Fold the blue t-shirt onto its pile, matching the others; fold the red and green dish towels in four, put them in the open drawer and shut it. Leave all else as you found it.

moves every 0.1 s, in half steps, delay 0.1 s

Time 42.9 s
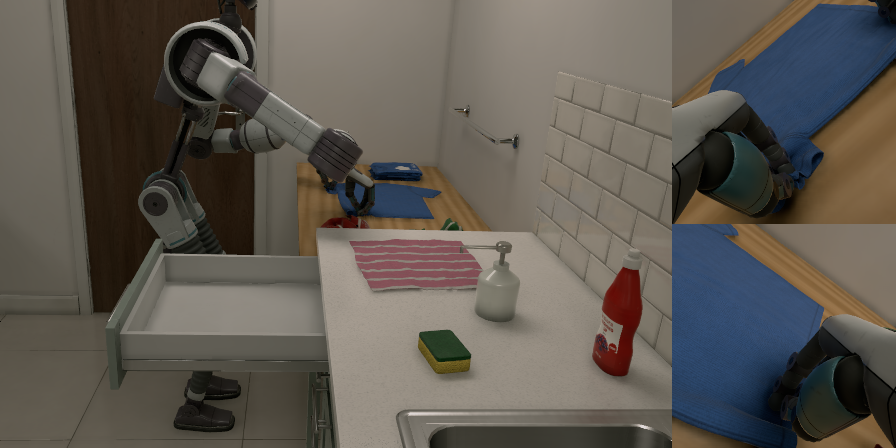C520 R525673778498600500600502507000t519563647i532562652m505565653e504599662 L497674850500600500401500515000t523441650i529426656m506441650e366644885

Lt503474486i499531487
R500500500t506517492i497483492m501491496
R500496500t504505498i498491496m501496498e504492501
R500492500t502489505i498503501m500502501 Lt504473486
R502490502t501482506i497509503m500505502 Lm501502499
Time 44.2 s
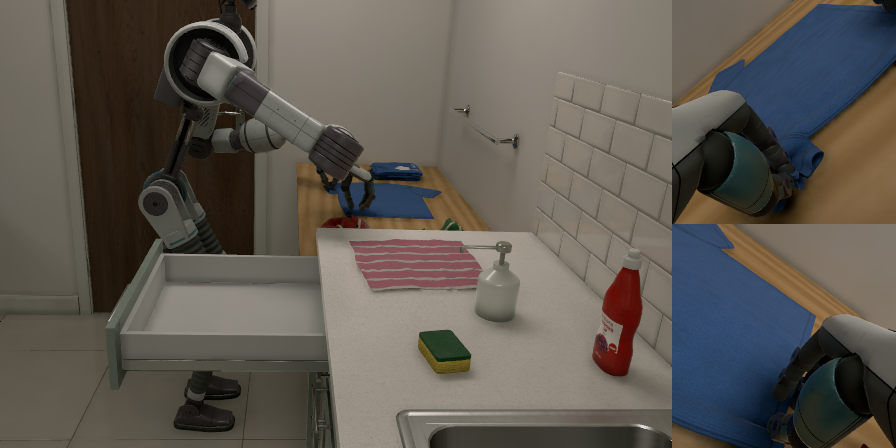C520 R524667778503600500600497507015t522540653i530576654m506576654e505598661 L497674850500600500401500515000t522441650i529426656m506442649e366644885

R490500500t500489500i500511500m500510500
Rt500489500i500510500m500510500
Ri500507500
R502500500m500504500
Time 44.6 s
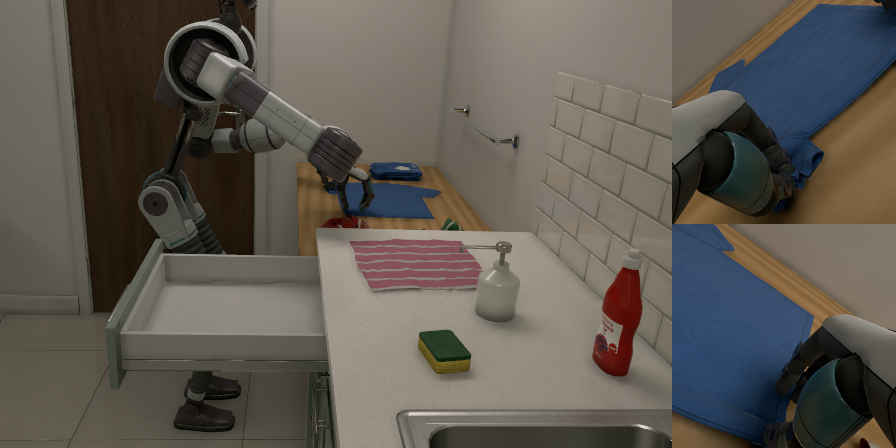C520 R522667778504600501600496507037t521529653i530587654m506587654e504599661 L497674850500600500401500515000t522441650i528426656m506442649e366644885

Re506494503
hold
hold
hold
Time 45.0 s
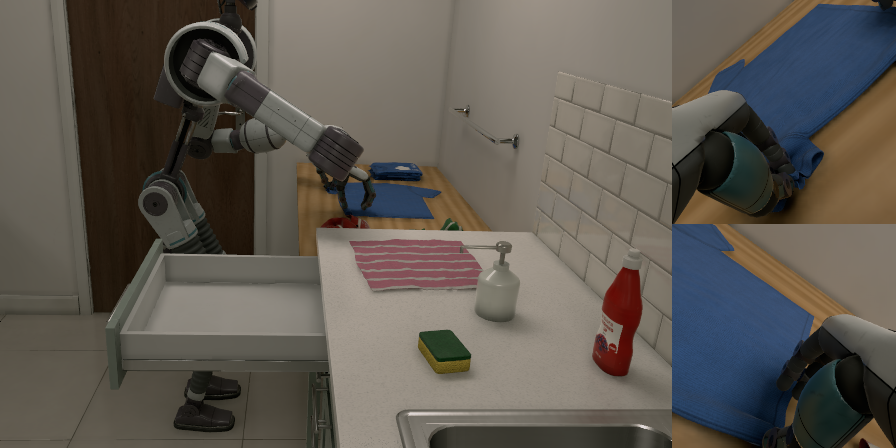C520 R522667778504600501600496507045t521525653i530591654m506591654e505598661 L497674850500600500401500515000t522441650i528426656m506442649e366644885

R494502499
R486502499
R484504499500500498500
R486504499
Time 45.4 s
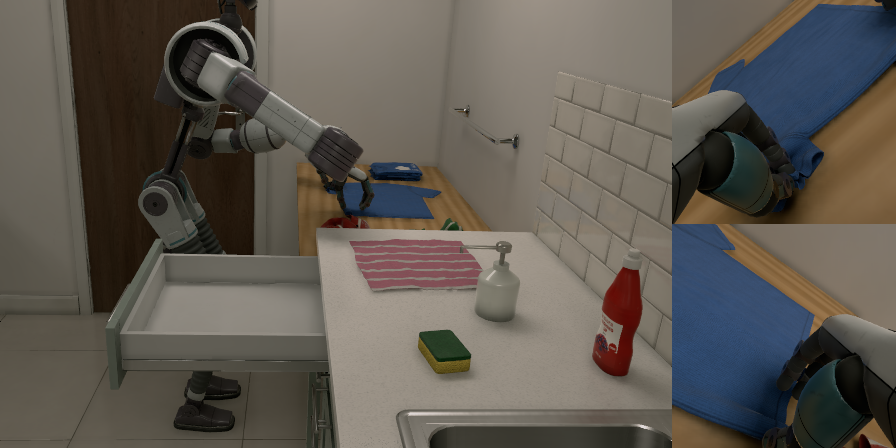C520 R520668777504600501600496507045t521525653i530591654m506591654e504599661 L497674850500600500401500515000t522441650i528426656m506442649e366644885

R492510501
R496514501
R498518500
R500518500
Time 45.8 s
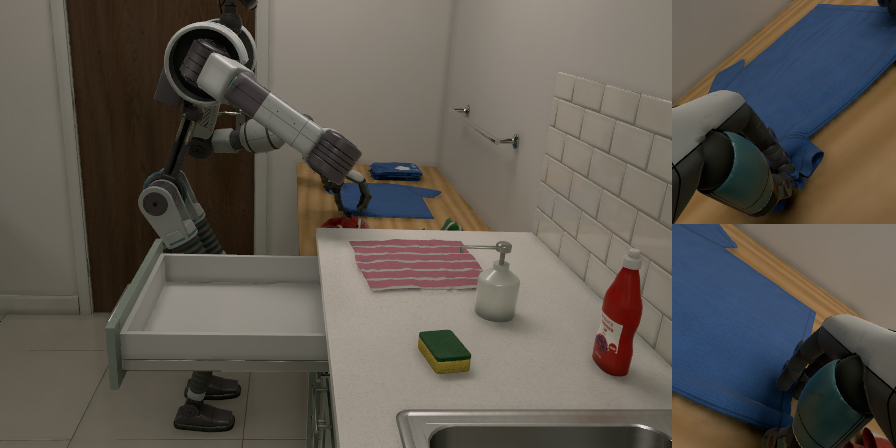C520 R519670777505600501600495507045t521525653i530591654m506591654e503601661 L497674850500600500401500515000t522441650i528426656m506442649e366644885

R500520500e499502504
R500518500
hold
hold
